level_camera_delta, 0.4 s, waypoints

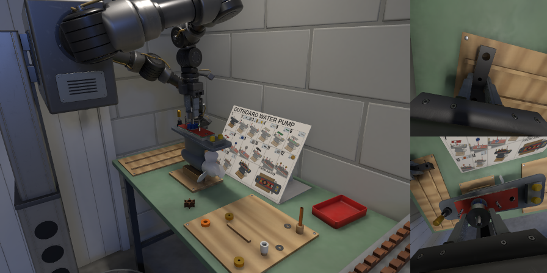R -61 275 1066, 0 100 0, 57 1 -82, 47. L -58 530 1388, 0 100 0, -82 0 -57, 26. Base. Camera 560, -1 34 94, 100 3 0

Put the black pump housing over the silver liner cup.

R500511500500500499491 L500499501501501500490 B500500501
